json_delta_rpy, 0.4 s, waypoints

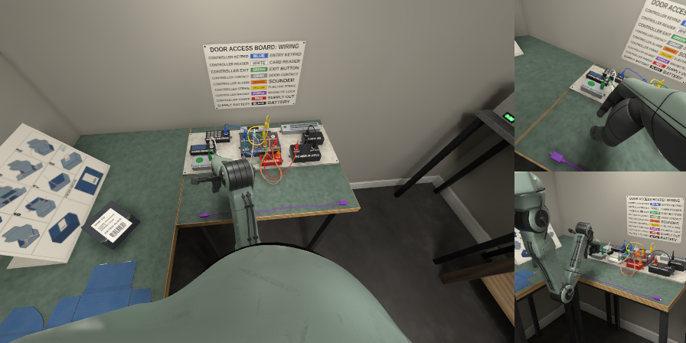R 454 263 960, -11 30 -95, 93 36 0, 11, tips 19 35 148, 20 78 150, 8 52 89, -13 48 80. Base. Head 14 53. Camera 102 17 1568, 58 14 -80, 23 -97 0

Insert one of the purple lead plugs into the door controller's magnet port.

{"arm": {"position": {"x": -68.2, "y": -1.5, "z": -34.4}, "rotation": {"roll": 14.8, "pitch": 7.9, "yaw": -1.3}, "thumb": {"thumb_x": 0.1, "thumb_y": -0.9, "thumb_z": 0.2}, "index": {"index_x": 0.2, "index_y": 0.3, "index_z": 0.1}, "middle": {"middle_x": -0.1, "middle_y": 0.4, "middle_z": -0.4}, "ring": {"ring_x": 0.0, "ring_y": 0.0, "ring_z": 0.1}}, "base": {"forward": -0.1, "left": 0.0, "turn_left": 0.0}, "head": {"pan": -0.1, "tilt": 0.0}}
